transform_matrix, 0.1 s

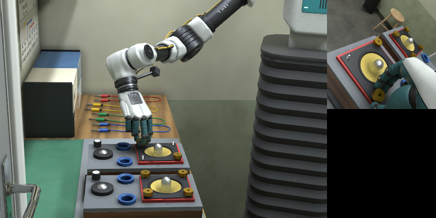R 473 -455 132, -1 -1 -100, 74 68 -1, 22, tips 15 27 125, 24 64 126, 6 64 126, -10 40 66, -22 39 59. Base. Camera 1743 -95 697, -92 -21 -34, -24 97 4
matrix: -0.676 0.737 -0.006 0.473 0.737 0.676 -0.007 -0.455 -0.001 -0.009 -1.000 0.132; gripper: 0.022; thumb: 0.015 0.027 0.125; index: 0.024 0.064 0.126; middle: 0.006 0.064 0.126; ring: -0.010 0.040 0.066; little: -0.022 0.039 0.059
base: 0.000 0.000 0.000

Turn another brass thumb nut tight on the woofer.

matrix: -0.853 0.522 -0.003 0.474 0.522 0.853 0.001 -0.454 0.003 0.000 -1.000 0.133; gripper: 0.016; thumb: 0.015 0.032 0.125; index: 0.024 0.061 0.126; middle: 0.006 0.062 0.126; ring: -0.010 0.040 0.065; little: -0.021 0.039 0.059
